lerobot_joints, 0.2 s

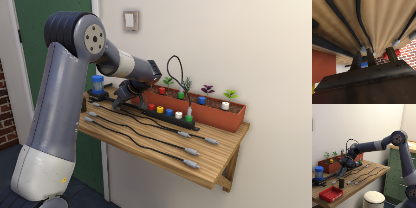R joints -7 31 77 48 72 82, 532 216 876, 1 71 -70, -100 2 0, 19. Torso joints 284. Base. Camera -72 -377 1210, 77 52 -37, 57 -82 4
{"j1.pos": -6.9, "j2.pos": 31.0, "j3.pos": 77.2, "j4.pos": 47.9, "j5.pos": 71.8, "j6.pos": 82.0, "grip.pos": 17, "t1.pos": 284.2, "forward.pos": 0.0, "left.pos": 0.0, "turn_left.pos": 0.0}

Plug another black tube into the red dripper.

{"j1.pos": -7.0, "j2.pos": 31.5, "j3.pos": 77.9, "j4.pos": 48.1, "j5.pos": 70.9, "j6.pos": 81.1, "grip.pos": 17, "t1.pos": 284.2, "forward.pos": 0.0, "left.pos": 0.0, "turn_left.pos": 0.0}
